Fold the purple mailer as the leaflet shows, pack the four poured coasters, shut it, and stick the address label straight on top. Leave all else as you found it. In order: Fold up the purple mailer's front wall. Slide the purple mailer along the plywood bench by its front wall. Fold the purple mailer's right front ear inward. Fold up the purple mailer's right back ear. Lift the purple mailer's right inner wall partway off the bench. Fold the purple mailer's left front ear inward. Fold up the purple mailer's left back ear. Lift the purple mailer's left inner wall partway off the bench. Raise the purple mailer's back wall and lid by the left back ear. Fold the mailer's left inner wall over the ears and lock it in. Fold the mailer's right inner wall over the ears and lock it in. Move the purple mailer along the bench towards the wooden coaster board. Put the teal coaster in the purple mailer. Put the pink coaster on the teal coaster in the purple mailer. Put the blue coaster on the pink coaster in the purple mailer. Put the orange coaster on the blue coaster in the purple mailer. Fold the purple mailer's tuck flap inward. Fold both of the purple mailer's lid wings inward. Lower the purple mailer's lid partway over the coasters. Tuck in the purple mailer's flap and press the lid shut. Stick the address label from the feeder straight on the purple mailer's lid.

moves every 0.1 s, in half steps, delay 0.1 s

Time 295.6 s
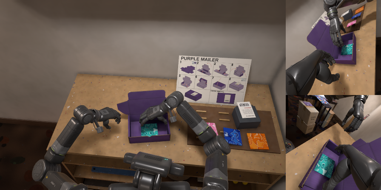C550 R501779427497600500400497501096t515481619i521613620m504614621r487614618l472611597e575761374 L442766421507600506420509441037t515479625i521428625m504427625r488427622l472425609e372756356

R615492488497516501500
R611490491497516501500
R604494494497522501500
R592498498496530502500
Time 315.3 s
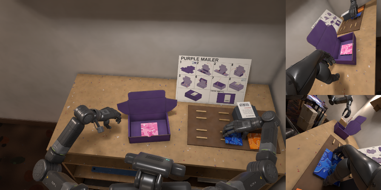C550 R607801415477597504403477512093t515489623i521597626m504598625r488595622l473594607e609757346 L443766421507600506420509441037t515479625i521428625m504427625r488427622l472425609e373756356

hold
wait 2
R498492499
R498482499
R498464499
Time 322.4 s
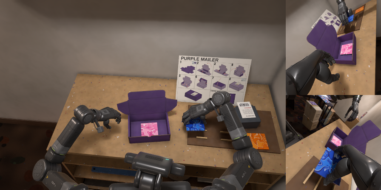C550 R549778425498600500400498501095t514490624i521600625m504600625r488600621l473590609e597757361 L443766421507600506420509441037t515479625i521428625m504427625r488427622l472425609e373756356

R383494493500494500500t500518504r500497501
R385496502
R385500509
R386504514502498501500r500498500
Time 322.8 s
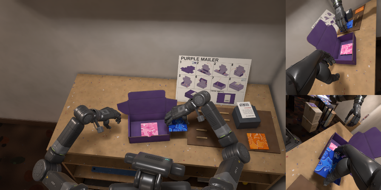C550 R525778425498600499400498498095t514490624i521600625m504600625r488600622l473591609e586760368 L443766421507600506420509441037t515479625i521428625m504427625r488427622l472425609e372756356

R386506514
R386504514
R393504514
R432502509
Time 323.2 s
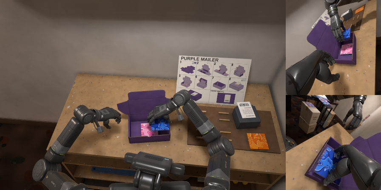C550 R499779429498600500400498497095t515490624i521600624m504600625r487601621l473591609e566760378 L443766421507600506420509441037t515479625i521428625m504427625r488427622l472425609e372756356

R473500501
hold
hold
hold
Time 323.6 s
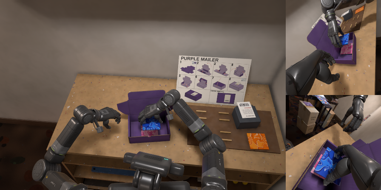C550 R493780430498600500400498497095t515490624i521600624m504600625r487601621l473591608e564759379 L443766421507600506420509441037t515479625i521428625m504427625r488427622l472425609e372756356

hold
hold
R504496498
hold
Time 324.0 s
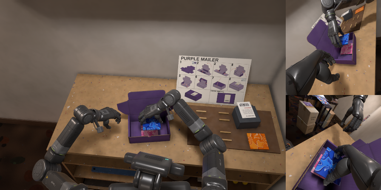C550 R493780430497600500400497497095t515490624i521600624m504600625r487601621l473591608e564759379 L443766421507600506420509441037t515479625i521428625m504427625r488427622l472425609e372756356

Rt501518504
hold
hold
R492520502
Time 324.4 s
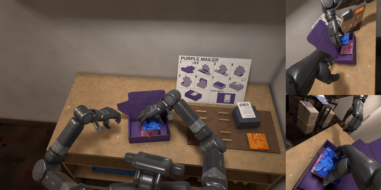C550 R493780430497600500400497497095t515490624i521600624m504600625r487600621l473591608e564759379 L443766421507600506420509441037t515479625i521428625m504427625r488427622l472425609e372756356

R482542505
R481556504
R486558503
R494562501t499519504i499490502r500497501e497520491
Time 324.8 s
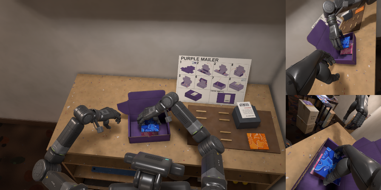C550 R490787431497600500400497497095t516490624i521600624m504600625r487600621l473592608e562762378 L443766421507600506420509441037t515479625i521428625m504427625r488427622l472425609e372756356

R499560497
R504544498
R502526497t499518504m501494501r501498500
R501514498
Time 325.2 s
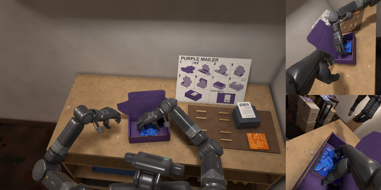C550 R489799431497600500400497497095t516491624i520600625m504600625r487600622l473592608e561766376 L443766421507600506420509441037t515479625i521428625m504427625r488427622l472425609e372756356

R501512498
R501508498
hold
hold
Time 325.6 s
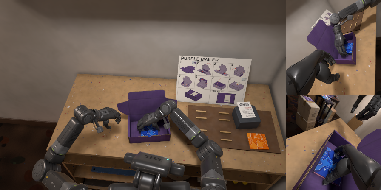C550 R489802431497600500400497497095t515491624i521600625m504601626r488601621l473592608e561767375 L443766421507600506420509441037t515479625i521428625m504427625r488427622l472425609e372756356

R503500499t499514503i500493501m500495500
Rt500504501i500498500m500498500r500499500l500501500
Rt500499500i500501500m500501500r500501500
R502498497i500502500m500502500r500502500
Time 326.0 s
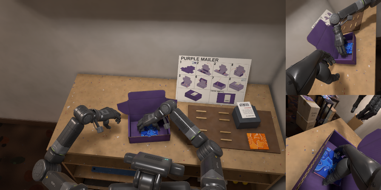C550 R489802432498600500400498497096t515490624i521601624m504601625r488601621l473593608e561767375 L442766421507600506420509441037t515479625i521428625m504427625r488427622l472425609e372756356

Rt500499499i500502500m500502500r500503500l500502499
Rt500498499i500502500m500503500r500503500l500503499
Rt500495498i500506499m500506499r500506499l500506497
Rt500491495i500510495m500510496r500510496l500509496
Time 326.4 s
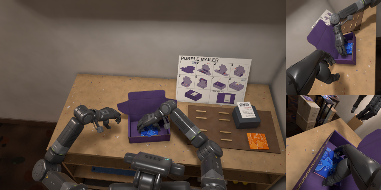C550 R489802431497600500400497497096t515488623i521604624m504604625r488604621l473596607e561768375 L443766421507600506420509441037t515479625i521428625m504427625r488427622l472425609e372756356

Rt500494497i500508496l500512493
Ri500504497
Rt502500500
Rt502500500l499504497
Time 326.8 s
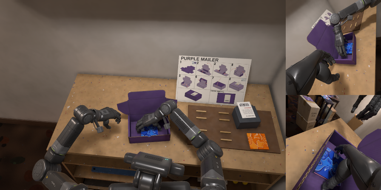C550 R489802431497600500400497497096t516481619i521613620m504613622r488614618l473606601e561768375 L443766421507600506420509441037t515479625i521428625m504427625r488427622l472425609e372756356

Rl499504497
hold
R501496498t498500500l499503498
R501482498l499503498
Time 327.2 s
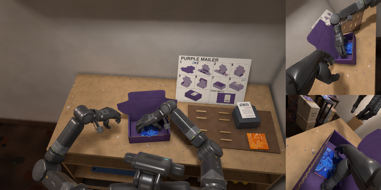C550 R489802431497600500400497497096t517481619i521613620m504613622r488614617l473608600e561768375 L443766421507600506420509441037t515479625i521428625m504427625r488427622l472425609e372756356

R501462498l499503497
R501430498
R508404495
R530402491500502500500
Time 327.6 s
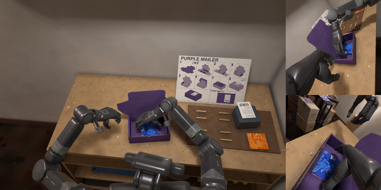C550 R489793431497600500400497497096t516481619i521613620m504613622r488614617l472609599e561765377 L443766421507600506420509441037t515479625i521428625m504427625r488427622l472425609e372756356

R559422486500504500500
R590452482500508500500l499504497
R607474481500512500500
R613490480497516501500
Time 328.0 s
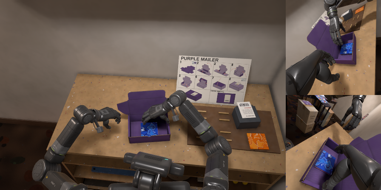C550 R502779429497600501400497501096t516481619i521613620m504613622r488614617l472610599e570760376 L442766421507600506420509441037t515479625i521428625m504427625r488427622l472425609e372756356

R613492480497518501500l500501499
R609492482498520499500l500501499
R600494486500522500500e572492451
R590496494500528500500
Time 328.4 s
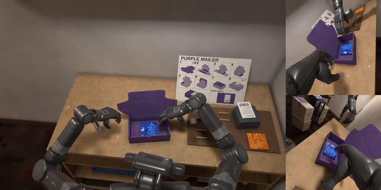C550 R524778425497600501401497514096t516481619i521613620m504613622r488614617l472609599e586762367 L443766421507600506420509441037t515479625i521428625m504427625r488427622l472425609e372756356

R579500499500536500500
R573502502498538499500
R571502501498540499500
R573500502500540500500
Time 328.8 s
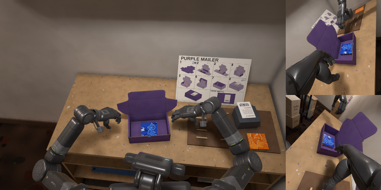C550 R540778425497600501408497538096t516481619i521613620m504613622r488614617l472609599e598760357 L443766421507600506420509441037t515479625i521428625m504427625r488427622l472425609e372756356

R572502499500540500500
R583500494501540498500
R592502486501538498500
R603502481500538500500
